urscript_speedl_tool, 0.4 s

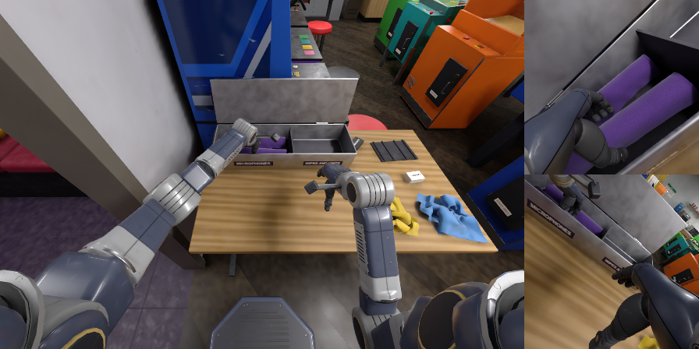R 194 526 347, 0 100 8, 0 -8 100, 96, tips 15 -13 123, 21 106 124, 4 106 125, -13 107 121, -28 105 102. L -28 623 610, 0 100 2, -12 2 -99, 62, tips 15 -9 125, 21 -86 125, 4 -86 125, -12 -84 122, -28 -83 110. Base. Head 0 52. Camera 659, 0 79 61, 100 0 0

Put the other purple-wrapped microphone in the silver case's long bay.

speedl(in_tool([0.000, 0.000, 0.000, 0.00, 0.00, 0.00]), a=5) # right
rq_move(0) # right
set_thumb([0.000, 0.000, 0.000]) # right
set_index([0.000, 0.000, 0.000]) # right
set_middle([0.000, 0.000, 0.000]) # right
set_ring([0.000, 0.000, 0.000]) # right
set_little([0.000, 0.000, 0.000]) # right
speedl(in_tool([0.002, 0.006, -0.001, 0.00, 0.00, 0.00]), a=5) # left
rq_move(90) # left
set_thumb([0.000, 0.000, 0.000]) # left
set_index([-0.001, 0.004, 0.000]) # left
set_middle([-0.002, 0.008, -0.001]) # left
set_ring([0.000, 0.000, 0.000]) # left
set_little([0.000, 0.000, 0.000]) # left
set_base([0.000, 0.000, 0.000])
set_head([0.00, 0.00])
